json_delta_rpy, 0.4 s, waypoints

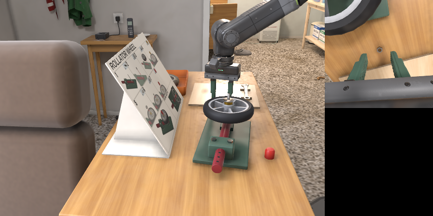R 622 -138 59, 0 0 -100, 85 -53 0, 44. Camera 952 790 457, -12 -91 -41, -99 15 -4

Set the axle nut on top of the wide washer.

{"arm": {"position": {"x": -0.7, "y": -3.8, "z": -29.3}, "rotation": {"roll": -0.2, "pitch": -0.2, "yaw": 0.2}}}
